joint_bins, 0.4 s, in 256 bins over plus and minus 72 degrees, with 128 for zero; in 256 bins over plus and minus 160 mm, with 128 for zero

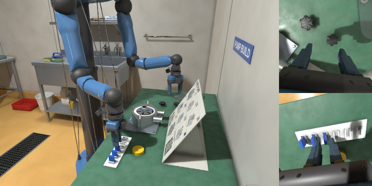R joints 12 7 86 0 -93 -34, 474 -298 68, 0 0 -100, -38 92 0, 22. L joints 10 4 99 0 -102 -46, 456 284 114, 0 0 -100, 58 81 0, 66. Torso joints 819. Base. Camera 995 -783 596, -57 72 -38, 79 62 -2

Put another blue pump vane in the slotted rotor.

128 128 123 128 133 128 0 128 128 128 128 128 128 178 128 128 128 128
